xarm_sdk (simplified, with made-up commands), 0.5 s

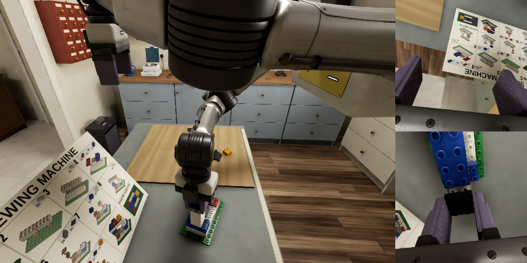R 430 174 131, 0 0 -100, -91 41 0, 31. L 614 49 443, 0 0 -100, 0 100 0, 94. Base. Camera 437 516 549, -3 -86 -50, -100 3 0
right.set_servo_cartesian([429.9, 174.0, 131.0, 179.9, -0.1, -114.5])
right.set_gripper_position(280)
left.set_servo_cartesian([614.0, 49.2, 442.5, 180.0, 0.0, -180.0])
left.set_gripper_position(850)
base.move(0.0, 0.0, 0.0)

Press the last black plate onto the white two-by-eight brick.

right.set_servo_cartesian([428.1, 172.2, 118.8, 179.9, -0.2, -114.5])
right.set_gripper_position(0)
left.set_servo_cartesian([613.9, 49.2, 442.4, 180.0, 0.0, -180.0])
